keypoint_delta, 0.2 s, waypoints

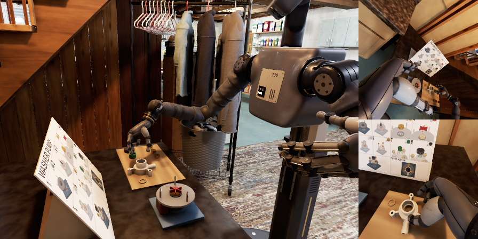R -155 416 902, 20 82 -54, -94 0 -35, 36, tips 15 12 124, 15 82 125, 6 43 75, -10 40 66, -22 39 60. L 236 138 398, -50 11 86, 76 -41 50, 96, tips 15 12 123, 21 -106 124, 4 -106 125, -13 -107 122, -28 -104 102. Base. Camera 1281, 1 29 96, 100 -3 0

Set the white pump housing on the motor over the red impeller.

R501502500503501501494501499t500500500i500500500m500500500r500500500l500500500 L500500500500500500500500499t500500500 B500500500
